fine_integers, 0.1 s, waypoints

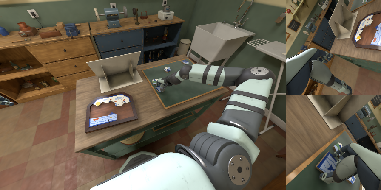R 515 -320 24, 1 0 -100, 99 11 1, 35, tips 13 7 105, 12 72 106, 5 37 63, -8 34 56. L 424 377 275, 1 0 -100, -87 50 -1, 81, tips 13 10 103, 18 -89 104, 3 -90 105, -11 -90 102. Base. Head -21 53. Camera 121 -27 564, 56 -22 -80, -37 -93 0
51493,-32006,2438,20945,23345,33,3472,1272,715,10463,1243,7221,10571,529,3673,6271,-817,3389,5568,42353,37661,27458,-15697,27134,-83,8060,1261,1032,10331,1774,-8902,10426,337,-8950,10525,-1055,-9013,10209,0,0,0,-3746,9193

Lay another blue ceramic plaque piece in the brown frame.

51585,-32003,2389,20958,23362,176,1716,1362,1705,10360,1352,6261,10462,528,3674,5973,-816,3390,5269,42338,37625,27473,-15732,27112,-30,8060,1261,1029,10332,1774,-8900,10427,337,-8949,10526,-1055,-9013,10209,38,-47,-7,-3896,9199
